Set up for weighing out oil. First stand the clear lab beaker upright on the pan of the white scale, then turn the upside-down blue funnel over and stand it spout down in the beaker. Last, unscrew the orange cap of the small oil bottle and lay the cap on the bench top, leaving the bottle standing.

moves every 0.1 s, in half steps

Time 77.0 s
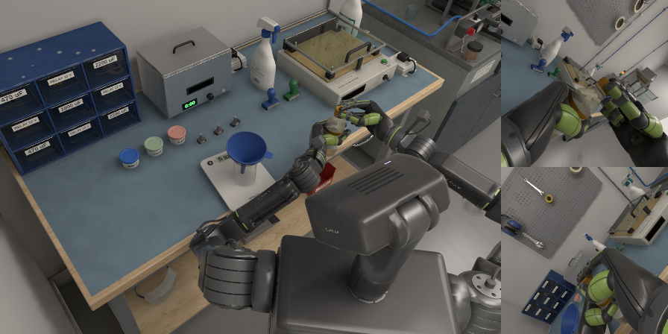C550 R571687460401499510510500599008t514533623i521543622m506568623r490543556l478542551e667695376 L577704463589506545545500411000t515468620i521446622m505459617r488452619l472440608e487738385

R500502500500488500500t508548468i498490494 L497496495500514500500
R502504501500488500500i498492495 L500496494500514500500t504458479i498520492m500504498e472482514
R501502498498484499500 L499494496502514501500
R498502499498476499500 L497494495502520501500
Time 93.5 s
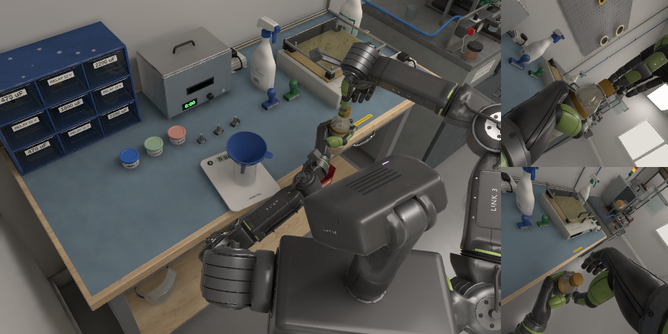C550 R574681461501600497544502590050t515513624i521579625m504578625r488579622l473580609e621634389 L581701464589478541544509410001t515467620i519444623m505459617r488455618l471445608e494743380

R500512500498500499500t500504500i500497500
R501512498
R501512498t500501500 Li498520492m500501500l502504499
R501512496t500502500i500498500m500499500
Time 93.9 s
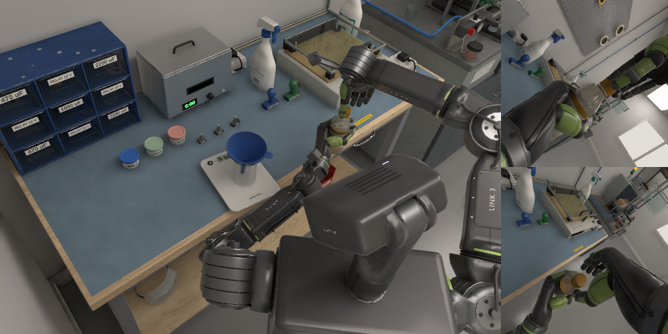C550 R574684461501600496544503590044t515517624i521576625m504576625r488576622l473578609e621635389 L581701464589478541544509410001t516467620i521444623m505459617r488456617l473445608e494743380

R501510496t500501500i500499500 Li498522491r501501499
R501508496i500501500
R501506498i500501500
R499504497 Lr500502498
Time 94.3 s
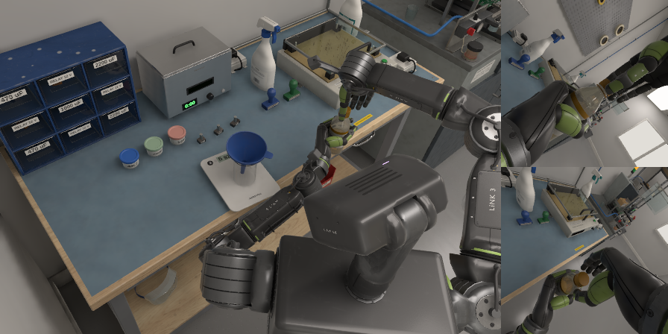C550 R574686461501600497544503590043t515518624i521576625m504575625r488576622l473578609e622636390 L581701464589478541544509410001t516467620i521444623m505459617r489457616l473445608e494743380

hold
hold
Rt500502500i500498500m500498500r500498500l500498500 Lr500499501
Rt500505500i500495500m500495500r500495500l500496500
